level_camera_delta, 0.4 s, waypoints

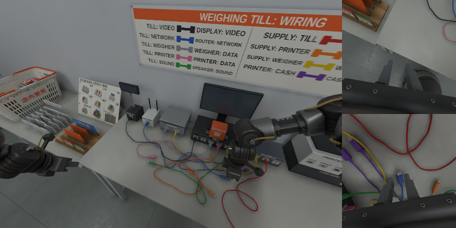R 275 640 271, 5 100 -2, -36 0 -93, 26. L -424 535 275, 7 91 41, 99 0 -17, 30. Base. Head 0 42. Camera 685, 0 67 74, 100 0 0

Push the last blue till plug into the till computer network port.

R491494504500500500500 L500500500501499499500 B500500500
